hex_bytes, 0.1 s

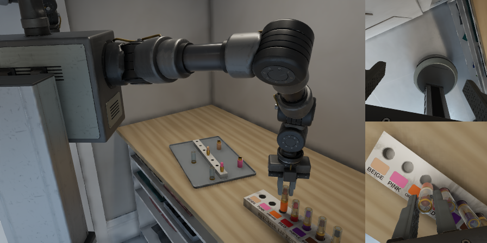R 283 555 767, 4 99 17, 98 0 -21, 21. L -578 240 1362, 0 100 0, 99 0 -11, 110. Camera 675, -2 38 93, 100 5 0

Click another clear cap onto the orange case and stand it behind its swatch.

83C803836800800800FFF800800800800800800000
